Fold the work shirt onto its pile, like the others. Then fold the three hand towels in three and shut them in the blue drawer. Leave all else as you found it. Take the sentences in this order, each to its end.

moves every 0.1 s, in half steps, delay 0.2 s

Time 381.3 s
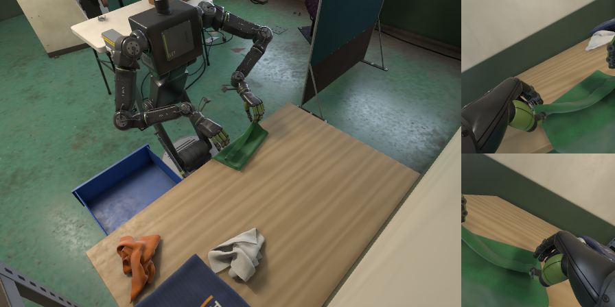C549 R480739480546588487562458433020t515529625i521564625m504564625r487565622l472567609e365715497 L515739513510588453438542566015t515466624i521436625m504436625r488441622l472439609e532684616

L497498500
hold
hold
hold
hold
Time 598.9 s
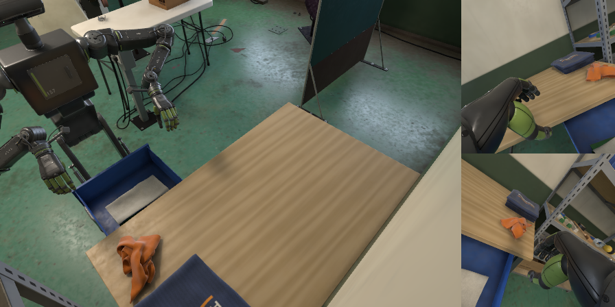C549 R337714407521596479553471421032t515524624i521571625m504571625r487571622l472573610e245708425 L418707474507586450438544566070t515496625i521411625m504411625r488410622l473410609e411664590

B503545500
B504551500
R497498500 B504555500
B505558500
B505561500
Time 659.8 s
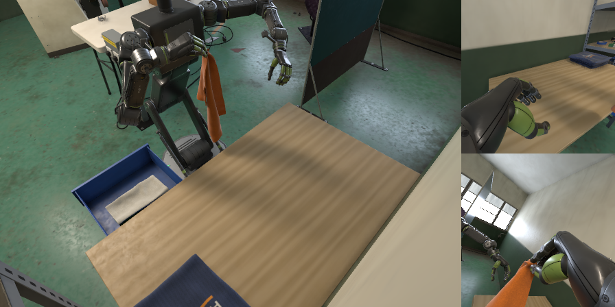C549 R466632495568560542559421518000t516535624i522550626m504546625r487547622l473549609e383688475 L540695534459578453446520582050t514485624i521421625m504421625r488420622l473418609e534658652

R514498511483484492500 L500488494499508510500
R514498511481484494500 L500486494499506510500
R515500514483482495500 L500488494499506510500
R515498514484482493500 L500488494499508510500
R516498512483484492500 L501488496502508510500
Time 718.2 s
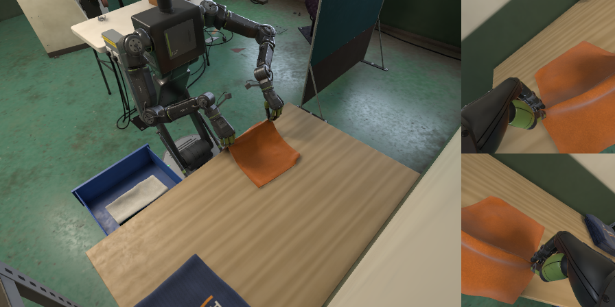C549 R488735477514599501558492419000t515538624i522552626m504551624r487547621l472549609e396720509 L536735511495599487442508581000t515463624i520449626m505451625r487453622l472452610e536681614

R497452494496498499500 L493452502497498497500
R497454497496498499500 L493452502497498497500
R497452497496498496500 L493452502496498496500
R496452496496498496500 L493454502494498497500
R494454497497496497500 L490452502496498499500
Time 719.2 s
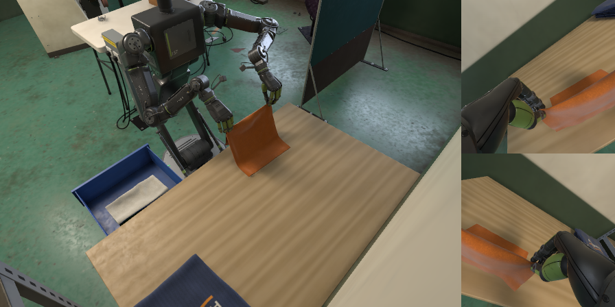C549 R487711474519598494561483423000t516538624i522552626m504551624r487547621l472549609e400714501 L533710512501598479438517576000t515463624i520449626m505451625r487453622l472452610e538673616

R493454499497498497500 L490452505497496497500e505476494
R493452499496498496500 L490452505497496497500
R494454500496496496500 L489454503496498496500
R493454499496496496500 L487454505496498496500
R493454499496498496500 L489452506496496496500
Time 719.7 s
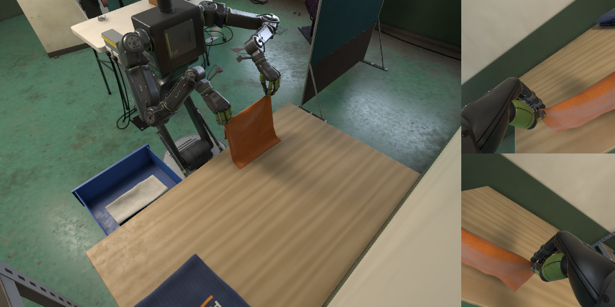C549 R486698474523597491563478425000t516538624i522552626m504551624r487547621l472549609e403711497 L531698513505597476436522574000t515463624i520449626m505451625r487453622l472452610e540668615

R493452502496498496500 L489454506496496496500
R493454502497496497500 L487454505
R493456499497496497500 L489456503497498497500
R493460499497498497500 L489460503496498496500
R493466502497498497500 L492468503
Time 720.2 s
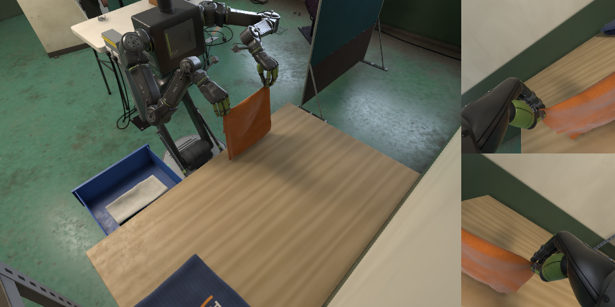C549 R485686474526596489564474428000t516539624i522552626m504551625r487547621l472549609e407706493 L529686514508596472435526572000t515463624i520449626m505451625r487453622l472452610e540664614

R494476503497498497500 L493476504499498499500
R496486502 L494486503
hold
hold
hold
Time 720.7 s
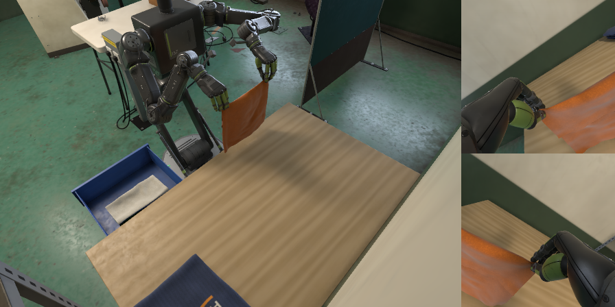C549 R484680474528595487565471430000t516539624i522552626m503551625r487547621l472549609e409703491 L528680514510595471435529570000t515463624i520449626m505451625r487453622l472452610e541662613

hold
hold
hold
hold
hold
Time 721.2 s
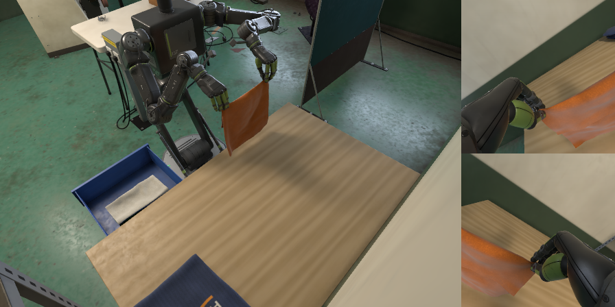C549 R484680474528595487565471430000t516539624i522552626m503551625r487547621l472549609e409703491 L528680514510595471435529570000t515463624i520449626m505451625r487453622l472452610e541661613

hold
hold
hold
hold
hold
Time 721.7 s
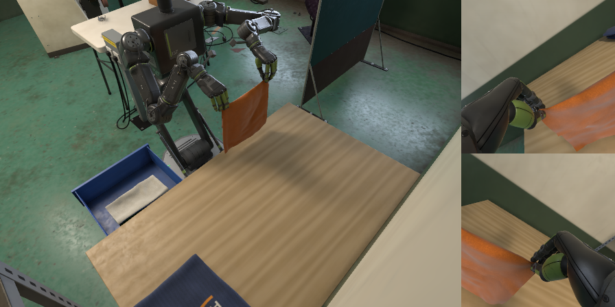C549 R484680474528595487565471430000t516539624i522552626m503551625r487547621l472549609e409703491 L528680514510595471435529570000t515463624i520449626m505451625r487453622l472452610e541662613

hold
hold
hold
hold
hold
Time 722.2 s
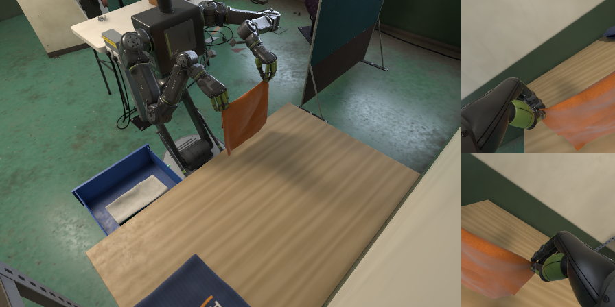C549 R484680474528595487565471430000t516539624i522552626m503551625r487547621l472549609e409703491 L528680514510595471435529570000t515463624i520449626m505451625r487453622l472452610e541662613

R492498506 L492496506
R486498512 L486498512
R482498519 L481498518
R479500522 L477498522
R477500525 L474500525e500494508
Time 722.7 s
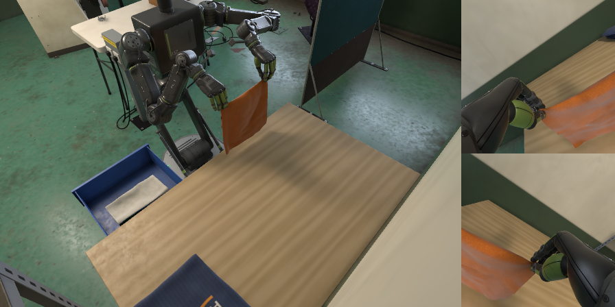C549 R482680475528595487565471430000t516539624i522552626m503551625r487547621l472549609e408703491 L526680516510595471435529570000t515463624i520449626m505451625r487453622l472452610e541662613

R474502525 L474502525501500499500
R474502525 L474502525
R475504523 L474504525
R477504525 L475504523
R477508525 L477506525
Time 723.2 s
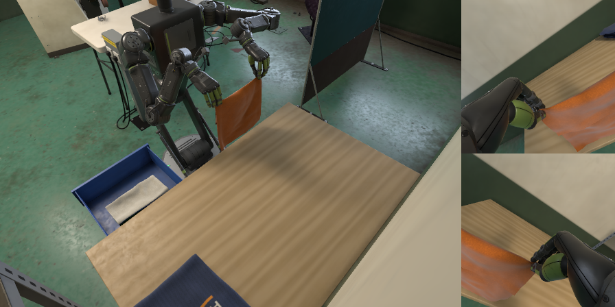C549 R476681482529595487565471430000t516539624i522552626m503551625r487547621l472549609e406706493 L520681522511595471435529570000t515463624i520449626m505451625r487453622l472452610e541661616

R477512525 L475512526
R475516523 L477518525
R477522522 L478522521
R481524518 L481524518
R486526512 L486526512
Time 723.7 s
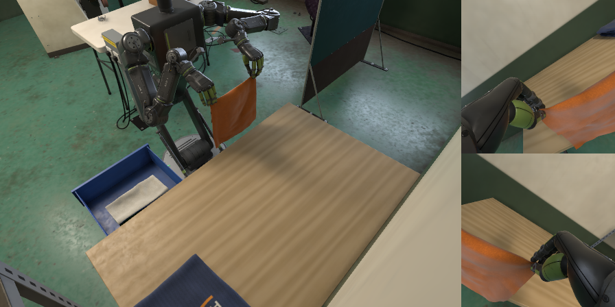C549 R471685488529595487565471430000t516539624i522552626m503551625r487547621l472549609e403709495 L514685529511595471435529570000t515463624i520449626m505451625r487453622l472452610e541663619

R492530509 L490528507
R495532506e468516508 L493532504
R494534503 L496534504
R496534502 L496534504e496512507
R499532501 L497530500
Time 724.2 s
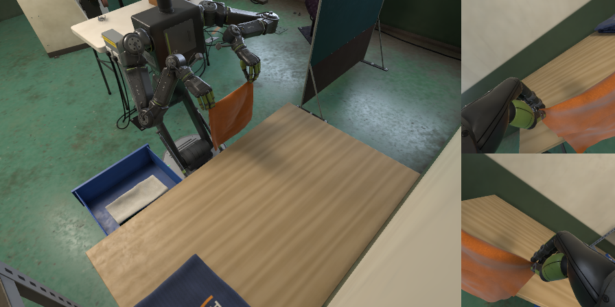C549 R468693490528595487565471430000t516539624i522552626m503551625r487547621l472549609e395714499 L512693531511595471435529570000t515463624i520449626m505451625r487453622l472452610e540667620

R503528494 L503528494
R509526487501500501500 L509526487
R518522481 L518522481501500501500
R521516478 L521516478
R519512477 L521510478
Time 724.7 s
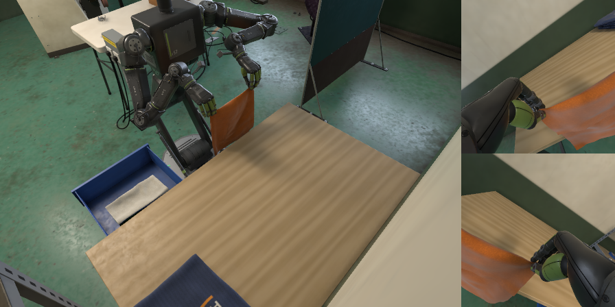C549 R470702489528595488565472429000t516539624i522552626m503551625r487547621l472549609e388718502 L513702529511595471435529570000t515463624i520449626m505451625r487453622l472452610e539671622

R519508477500500500500 L521506478
R521504478 L522504477500500500500
R522502477500500500500 L520504475
R522502474 L522504474
R522504474 L523502475e501494487
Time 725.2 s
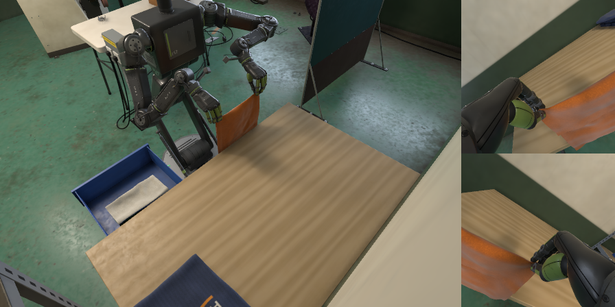C549 R476705482527596488565473429000t516539624i522552626m503551625r487547621l472549609e389717501 L520705523510596472435527570000t515463624i520449626m505451625r487453622l472452610e539672620

R520504475500500500500 L522502477500500500500
R522504477 L522504477
R522506477 L522506477500500500500
R521506478 L518506478
R509502487 L509502487
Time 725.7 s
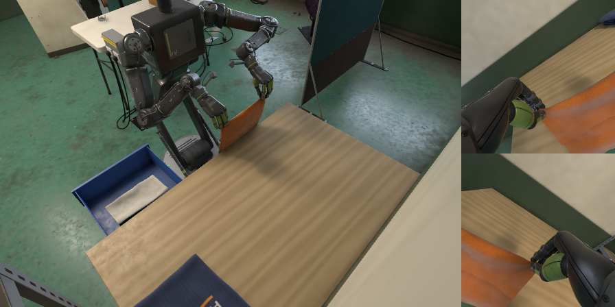C549 R483707475526596489565473429000t516539624i522552626m503551625r487547621l472549609e393715499 L526706516510596473435527571000t515463624i520449626m505451625r487453622l472452610e539672617

L503498497
hold
hold
R499498501
hold
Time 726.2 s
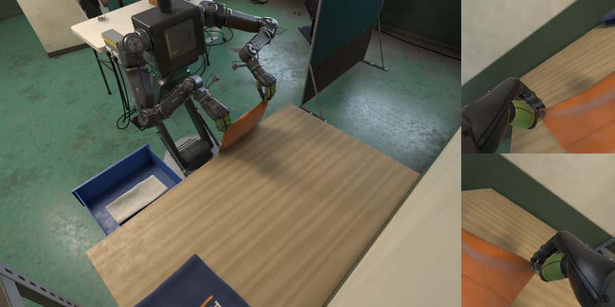C549 R485707473527596488565473429000t516539624i522552626m503551625r487547621l472549609e395715499 L528707513510596473435527571000t515463624i520449626m505451625r487453622l472452610e539672615

hold
R507502490 L507502490
R516506480 L516506480
R523506475 L520506475
R523506475501500501500 L522506477
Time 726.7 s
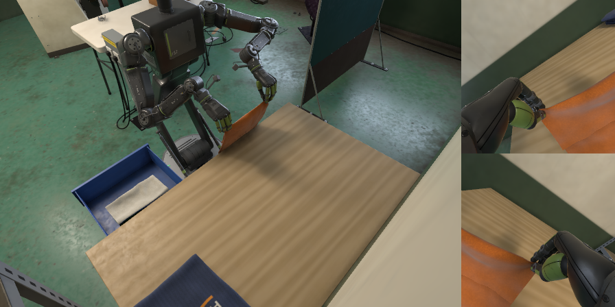C549 R486708471526596488565473429000t516539624i522552626m503551625r487547621l472549609e395714499 L530708512510596473435527571000t515463624i520449626m505451625r487453622l472452610e538673615

R519508477 L522506477500500500500
R519508477 L522508477
R521508478 L521506478500500500500e498498482
R521508478 L521508478e498496482
R519508477 L519508477500500500500
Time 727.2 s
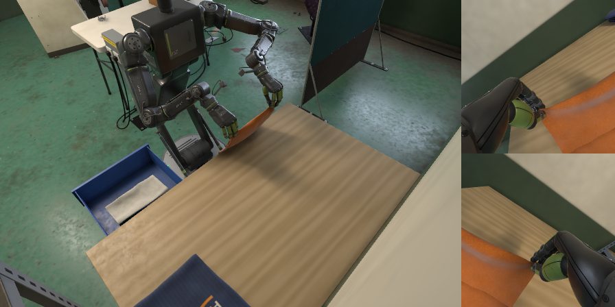C549 R492711464526596489566475429000t516539624i522552626m504551625r487547621l472549609e399712497 L536711505509596473434526571000t515463624i520449626m505451625r487453622l472452610e538674611

R519510477 L519510477
R519512477 L521510478
R521510478 L521510478
R521510478501500499500 L521512478500500500500
R521512478 L519512477
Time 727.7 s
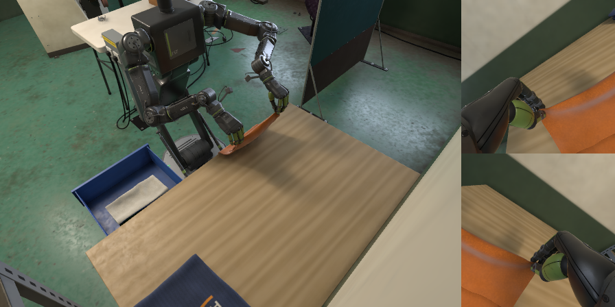C549 R498714458526596489566475429000t516539624i522552626m504551625r487547621l472549609e403710496 L542714498509596473434526571000t515463624i520449626m505451625r487453622l472452610e537674606

R519510477500500500500 L521512478
R519510477 L519510480
R518512478 L519510480
R519512480 L519512477500500500500
R519512480e514480483 L521512478
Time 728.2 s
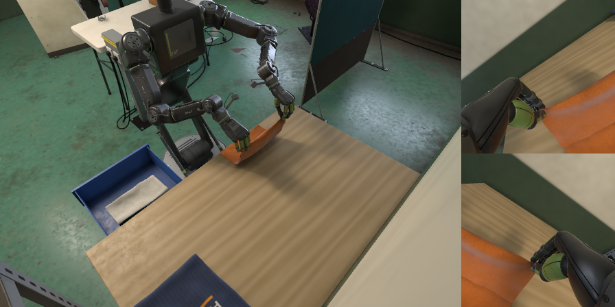C549 R504718451525596490566475429000t516539624i522552626m504551625r487547621l472549609e407707495 L548717492509596474434525571000t515463624i520449626m505451625r487453622l472452610e535675601

R521512478e509472476 L519512480e492498473
R518512475e515476484 L519512480e492496473
R518512478e521482495 L519510477
R519512480 L521512478
R521512481 L521512478
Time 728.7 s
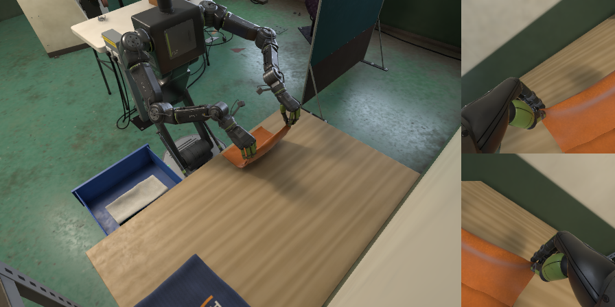C549 R510722445525596490566475429000t516539624i522552626m504551625r487547621l472549609e411702492 L554722485508596474434525571000t515463624i520449626m505451625r487453622l472452610e533675594

R521510478 L522510479
R521508478 L519508480
R519504480 L518504478
R516502480 L518502481
R514500485 L514500485
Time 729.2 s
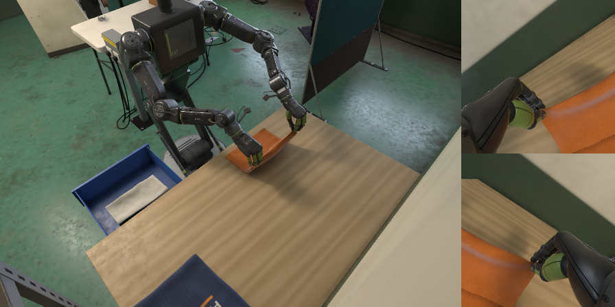C549 R516725439525596490566475429000t516539624i522552626m504551625r487547621l472549609e417698492 L560725479508596474434525571000t515463624i520449626m505451625r487453622l472452610e530676587

R510498490 L510498490
L504496496
hold
R496498502
hold
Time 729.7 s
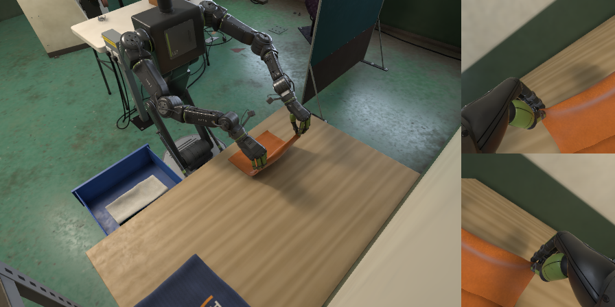C549 R520726435525596490566475429000t516539624i522552626m503551625r487547621l472549609e422693492 L563726476509596474434525571000t515463624i520449626m505451625r487453622l472452610e527675581

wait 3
L497498503
hold
hold
L497498503
hold
hold
R495496506 L493496507
R489496512 L489496512
R484498517 L482498516
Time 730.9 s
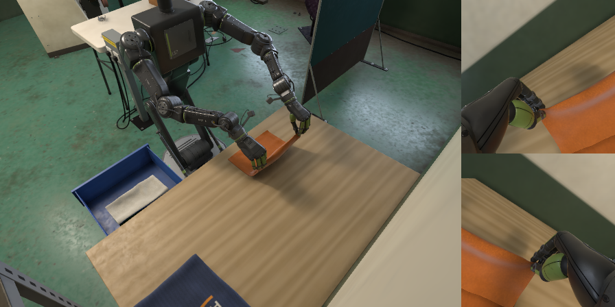C549 R519726435525596490566475429000t516539624i522552626m504551625r487547621l472549609e422694492 L563726476509596474434525571000t515463624i520449626m505451625r487453622l472452610e527675582

R481498520500500497500 L479498519497500500500
R477498522 L478498523
R475498526499500499500 L477498525497500497500
R475498526497500497500 L475498523497500497500e509504525
R475498523497500497500 L474498525497500497500
